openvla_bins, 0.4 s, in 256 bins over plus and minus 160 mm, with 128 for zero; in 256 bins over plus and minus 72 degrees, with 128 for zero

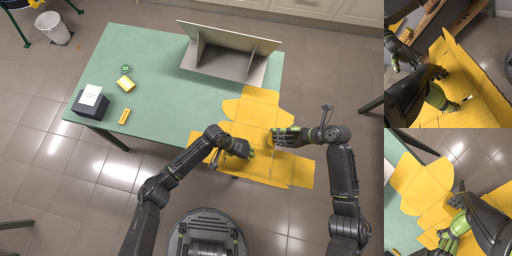R 342 18 862, -90 -6 44, 42 21 88, 74, tips 15 2 125, 21 91 125, 4 91 125, -12 92 122, -28 93 108. L 191 118 898, 7 27 96, -96 -23 13, 82, tips 15 2 125, 21 -96 125, 4 -94 125, -13 -95 122, -28 -95 107. Base. Camera 909, -4 -34 -94

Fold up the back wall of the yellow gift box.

162 141 145 131 106 130 198 128 128 128 128 128 128 128 128 128 128 128 128 128 128 128 128 128 128 128 128 127 178 128 127 127 128 127 127 128 128 128 128 128 128 128 128 128 128 128 128
